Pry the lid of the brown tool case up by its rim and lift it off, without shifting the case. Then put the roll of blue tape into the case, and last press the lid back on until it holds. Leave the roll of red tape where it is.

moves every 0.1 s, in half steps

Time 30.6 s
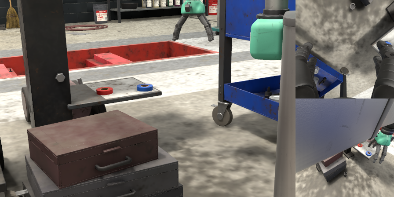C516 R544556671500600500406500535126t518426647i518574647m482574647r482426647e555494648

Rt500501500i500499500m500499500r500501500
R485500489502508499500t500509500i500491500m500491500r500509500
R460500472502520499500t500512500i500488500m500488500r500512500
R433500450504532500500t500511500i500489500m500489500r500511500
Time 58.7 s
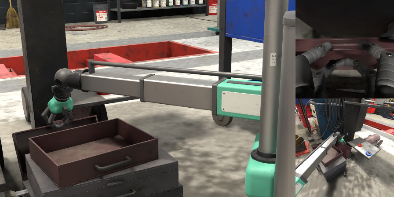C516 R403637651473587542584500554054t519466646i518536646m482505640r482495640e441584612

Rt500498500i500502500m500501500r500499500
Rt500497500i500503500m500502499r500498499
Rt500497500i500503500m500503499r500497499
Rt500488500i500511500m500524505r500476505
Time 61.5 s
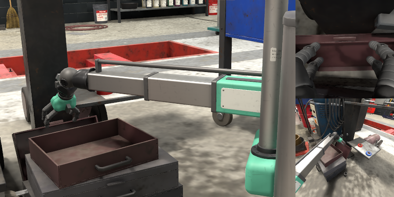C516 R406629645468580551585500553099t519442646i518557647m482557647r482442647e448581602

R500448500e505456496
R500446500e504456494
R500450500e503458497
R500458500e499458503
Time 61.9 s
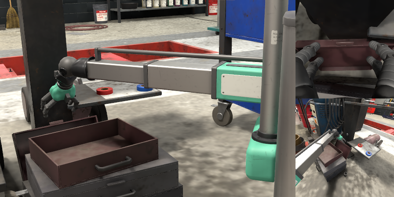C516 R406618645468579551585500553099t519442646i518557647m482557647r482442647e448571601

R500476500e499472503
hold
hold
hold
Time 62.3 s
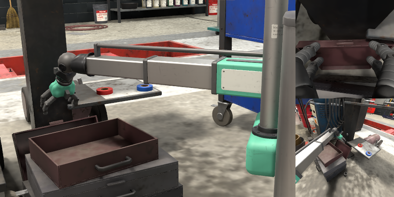C516 R406616645468580551585500553099t519442646i518557647m482557647r482442647e448567602

hold
R507488495509500505500t500498500i500502500m500502500r500499500
R517474493517500510500
R539464499523500514500r500499500
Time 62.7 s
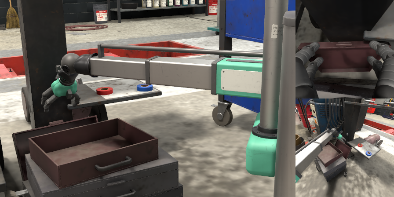C516 R409613645464574557585500553102t519441646i518558647m482559647r482442647e451567598

R560458509524500516500
R578464525521500513500
R585474540515500509500
R585484551509502505500
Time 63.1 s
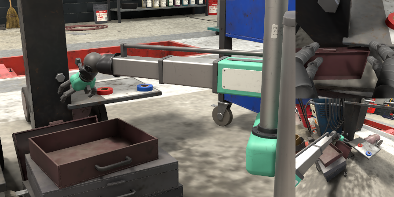C516 R426605652458562566585500553102t519441646i518559647m482559647r482441647e471567597

R583490558506502504500
R581494561
R579496562503500501500
R578498565
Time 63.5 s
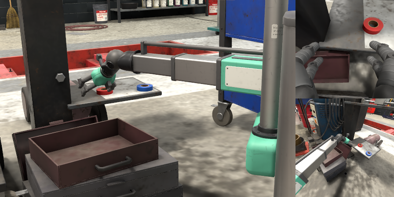C516 R444604666457560568585500553102t519441646i518559647m482559647r482441647e488567607

R576500565
R575500568
R573500569
R572502571500502500500
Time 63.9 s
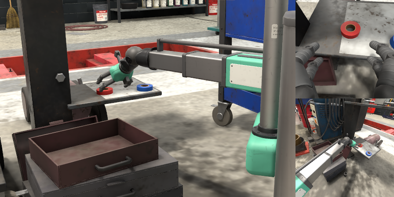C516 R461604681457560568585500553102t519441646i518559647m482559647r482441647e503567620

R572502571
R570502572499500498500
R570502572
R569502575
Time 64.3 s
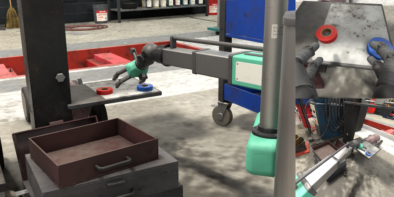C516 R477604698458561568585500553102t519441646i518559647m482559647r482441647e516567635

R568502573499502498500
R564504568
R555504562
R543502549498500501500
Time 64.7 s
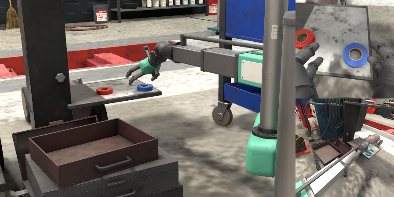C516 R490605712459561567585500552102t519441646i518559647m482559647r482441647e528567648

R533502536
R517500519
R504500505
hold
hold
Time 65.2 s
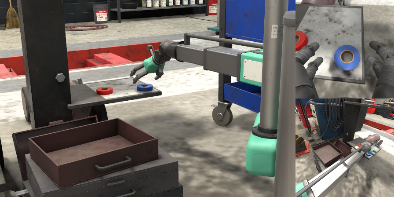C516 R493605716458562567585500553102t519441646i518559647m482559647r482441647e532567653

R497506508499500498500
R494510518496500495500
R495518519491500493500
R496522517486500493500
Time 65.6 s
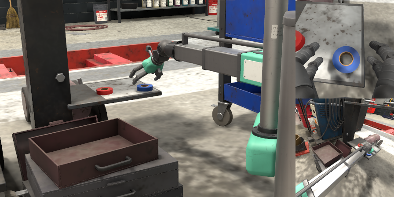C516 R492607719461565564585500553102t519441646i518559647m482559647r482441647e529567658

R497524514486500493500
R498524510485500491500
R496524506485500491500
R498522505488500492500
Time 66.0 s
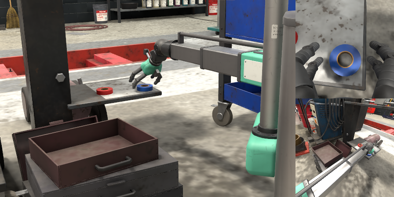C516 R491613721465574557585500553102t519441646i518559647m482559647r482441647e526567664

R499516503491500493500
R499510503491500495500
hold
R500502500
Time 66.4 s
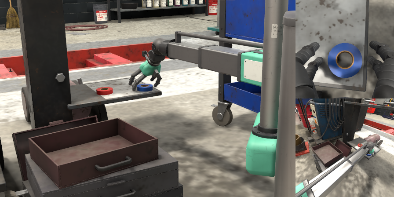C516 R491615721468579552585500553102t519441646i518559647m482559647r482441647e524567668

hold
hold
Rt500506500i500496500m500496500r500504500
Rt500514500i500488500m500488500r500512500
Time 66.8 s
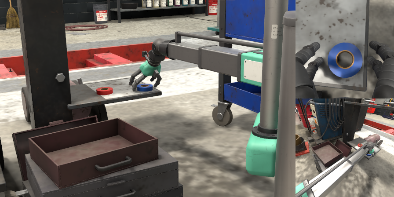C516 R491616721468579552585500553096t519444646i518557647m482557647r482443647e524567668

Ri500488500m500488500
Ri500488500m500488500r500512500
Rt500503500i500488500m500488500r500512500
Rt500503500i500495500m500495500r500510500
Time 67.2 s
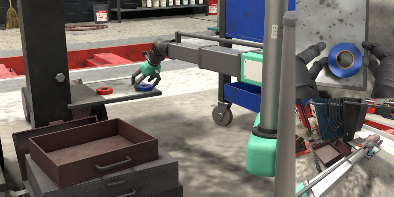C516 R491616721468579552585500553070t519455646i518541647m482544646r482456647e524567667

Rt500505500i500495500m500499500r500501500
Rt500502501i500499500r500501500
Rt500507500i500482497m500481498r500519498
Rt500524495i500459486m500456488r500543488
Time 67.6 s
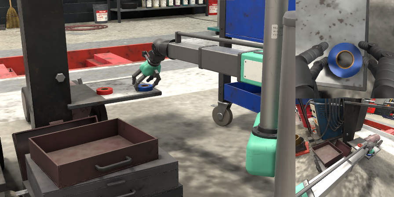C516 R491616721468579552585500553052t519462646i518530645m482543646r482457647e524567668

Rt500541486i500443469m500437470r500563470
Rt500495501i500516503m500495500r500505500
Ri500537513m500495500r500505500
Rm500494500r500506500
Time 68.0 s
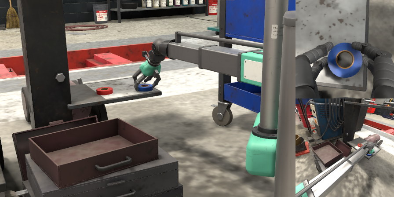C516 R491616721468579552585500553046t519466646i518528646m482543646r482457647e524567667

Rm500492500r500508500
Rm500490500r500509500
Rm500489500r500510500
Rm500488500r500511500
Rm500487500r500513500
Rm500486500r500514499
Rm500485499r500515499
R500500500r500516499
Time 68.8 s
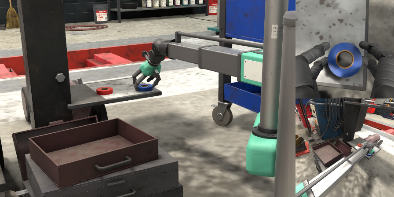C516 R491616721468579552585500553059t519463647i518538647m482543647r482457647e524567667

R500492500506500504500m500484499r500517498
R501480497515500509500m500483498r500518498
R502466488521496513500m500482498r500518498
R500460474523492514500m500481498r500519498
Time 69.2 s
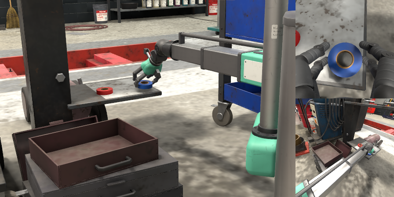C516 R491610719461570560584500554059t519463647i518538647m482543647r482457647e527567662

R493462453522486515500m500480497r500520497
R484466431516482513500m500479497r500521497
R475476417512482508500m500478497r500522497
R470486409507482506500m500477496r500522496
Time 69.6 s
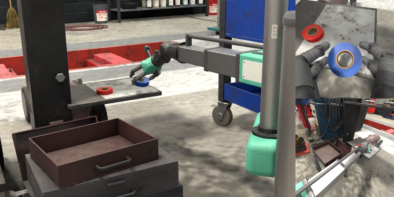C516 R487604703448559562576500565059t519462647i518538647m482543647r482458647e532567647

R467492408503482503500m500476496r500523496
R465496408501484502500m500475496r500524496
R465500408500486500500r500525496
R465502408500486500500m500474495r500526495
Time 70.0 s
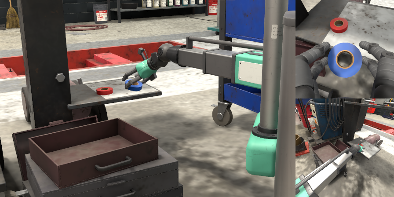C516 R479603682441558556568499573059t519462647i518538647m482543647r482458647e531567630

R463502409497486499500m500473495
R463504409497488499500m500472495r500527495
R465504408497488499500m500471494r500528494
R463504409497488499500r500529494
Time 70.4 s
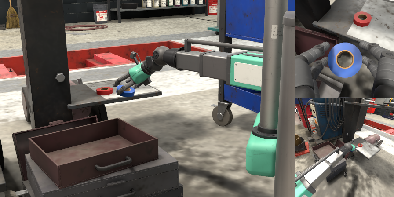C516 R471604662436559549561500579059t519462647i518538647m482542647r482458647e527567614

R463506409497490497500m500470494
R463508409498490496500m500469493r500530493
R461506410498490496500m500468493r500531493
R461508410497490497500
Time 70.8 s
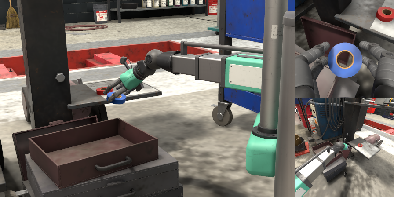C516 R463605641434562544555499583059t519462647i518538647m482542647r482458647e522567599

R463508409496490495500m500467492r500532492
R463508409496490495500m500466492r500533492
R461510410496490495500r500534492
R460510411496492495500m500465491r500534491
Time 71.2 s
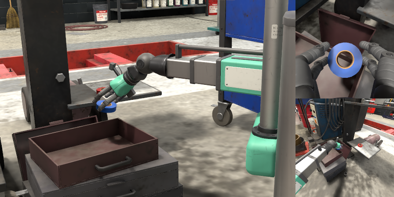C516 R454607620434565537549500587059t519462647i518538647m482542647r482458647e516567584

R462510412495492493500m500464491r500535491
R462512412497492493500m500463490
R460514413497492493500m500462490r500536490
R460518413493492490500m500462489r500537490
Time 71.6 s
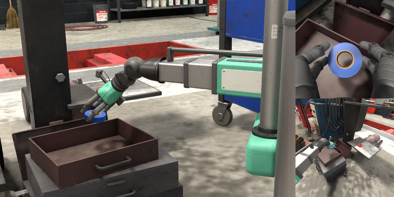C516 R446610600436570532544499590059t519462647i518538647m482542647r482458647e508567570

R464518420493492488500m500461489
R468520431493494488500r500538489
R479520455493496488500m500460489r500539489
R487518475494498487500
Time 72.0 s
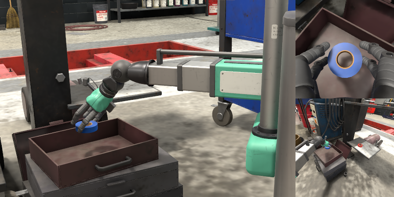C516 R440615587442577526541500591059t519462647i518538647m482542647r482458647e499567561

R493510490m500459489r500540489
hold
Rm500458488
Rr500541488
R500502500
R500510500r500542488e499508503
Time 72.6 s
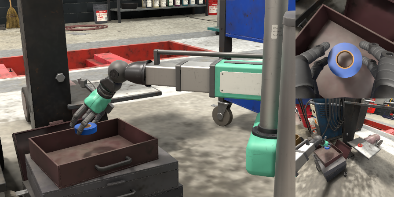C516 R440616586444579525541500591059t519462647i518538647m482542647r482458647e497567560

R500524500e499522503
R500538500e499536503
R500550500e496542502
R500558500e491544504
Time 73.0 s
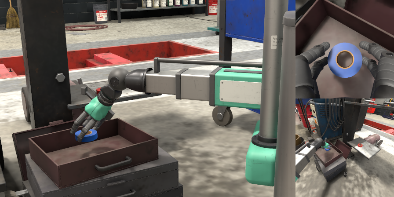C516 R440623586444579525541500591059t519462647i518538647m482542647r482458647e497575561

R500554500e494542502
R500552500e498542501
R500552500e498542501
R500548500e500542500
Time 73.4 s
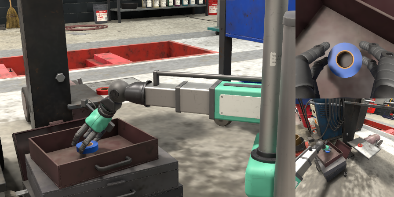C516 R440634586445580525541500591059t519462647i518538647m482542647r482458647e496585561

R500540500e506542498
R500524500e506528498
Re502508499
hold
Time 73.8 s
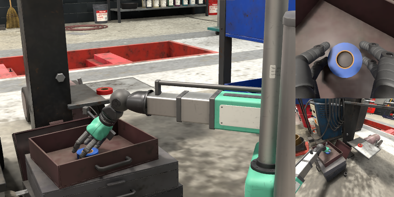C516 R440639586443578525541500591059t519462647i518538647m482542647r482458647e497591560

R500500500499500498500
hold
Rt500498500i500502500m500460489r500540489
Rt500489500i500511500m500467493r500533493
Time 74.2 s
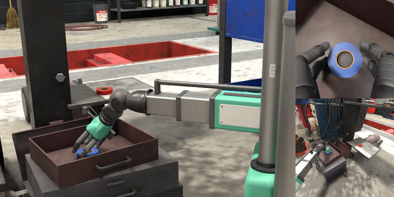C516 R440639586444579525541500591060t519462647i518538647m482542647r482458647e497591561

Rt500484500i500516500m500473496r500527496
Ri500513500m500475497r500524497
Rm500477497r500522497
Rm500479498r500520498
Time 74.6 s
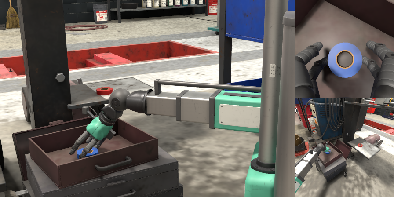C516 R440639586444579525541500591091t519446647i518553647m482543647r482458647e497591561

Rm500481498r500518498
Rm500483499r500516499
Rm500485499r500514499
Rm500487500r500512500
Rm500489500r500510500
Rm500491500r500508500
Rm500493500r500506500
Rm500495500r500504500
Rm500497500r500502501
Rm500499500r500500501
Rm500501500r500499500
Rm500503500r500497500
Rm500504500r500495500
Rm500506500r500494500
Rm500507500r500492500
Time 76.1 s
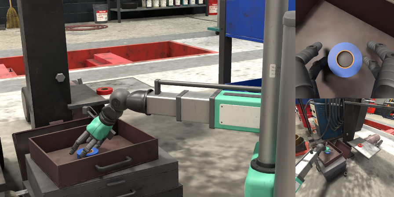C516 R440639586444579525541500591091t519446647i518553647m482547647r482454647e497591561

Rm500508500r500491500
Rm500507500r500491500
Rm500506499r500493499
Rr500494499
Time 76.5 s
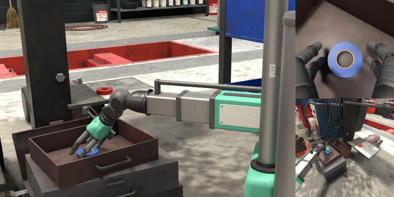C516 R440639586444579525541500591091t519446647i518553647m482554647r482445647e497591561

Rm500503499
Rm500501500r500499500
Rm500498500r500502500
Rr500503500
Rr500503500
R500496500
R500482500e500482500
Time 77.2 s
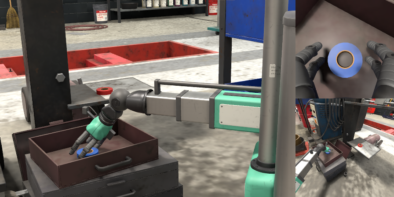C516 R440639586444579525541500591091t519446647i518553647m482554646r482446646e497590561

R500466500e500466500
R500452500e504458498
R500444500e507456497
R500446500e506456498
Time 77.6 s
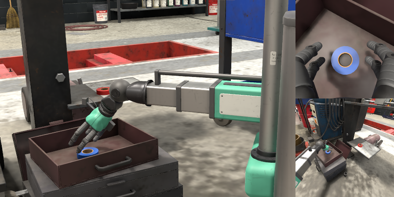C516 R440630586443578526541500591091t519446647i518553647m482554646r482446646e498582560

R500448500e504458498
R500450500e502458499
R500458500e498458501
R500472500e494468502
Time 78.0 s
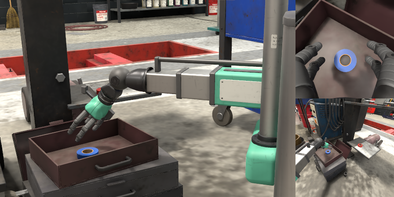C516 R440620586443578525541500591091t519446647i518553647m482554646r482446646e497572560

hold
hold
hold
hold
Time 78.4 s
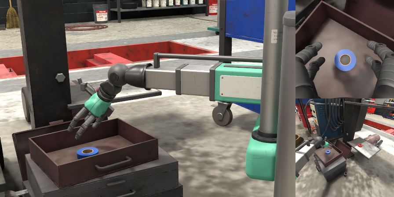C516 R440619586444579525541500591091t519446647i518553647m482554646r482446646e497570561

R489500520500506500500t500502500i500498500m500496500r500504500
R475500543500512500500t500504500i500496500m500494500r500505500
R465500561500516500500t500504500m500494500r500505500
R459500572500520500500t500503500i500496500m500495500r500505500
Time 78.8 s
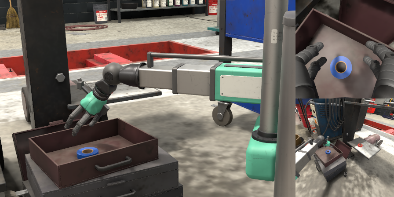C516 R435619594446579529548500588085t519450647i518551647m482549646r482450646e491570566

R456500580500522500500t500502500i500496500
R456500580500524500500t500502500i500496500
R457500577500524500500t500503500
R457498577503522501500t500508500i500488500m500487500r500514500
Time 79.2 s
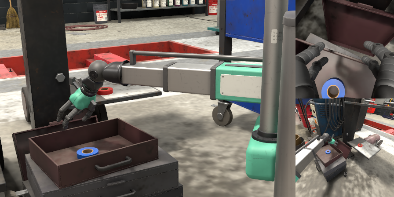C516 R425619612452579538562500578078t519452647i518546647m482546646r482454646e477570578

R457498577503522501500t500502500i500499500m500500501r500501500
R457500577500522500500i500502500
R455500578500522500500m500506500r500494500
R454500576500522500500
